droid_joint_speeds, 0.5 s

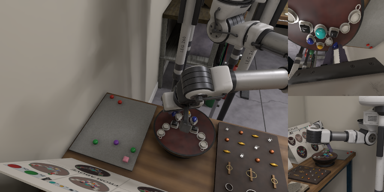R joints -52 97 89 122 58 85 -95, 564 -106 106, -37 -20 -91, 47 -88 0, 17. Torso joints 654. Camera 994 -75 590, -67 -22 -71, -32 95 1

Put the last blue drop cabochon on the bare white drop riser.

[-0.07, -0.01, 0.02, 0.05, 0.02, 0.02, 0.06, 0.89, 0.000]
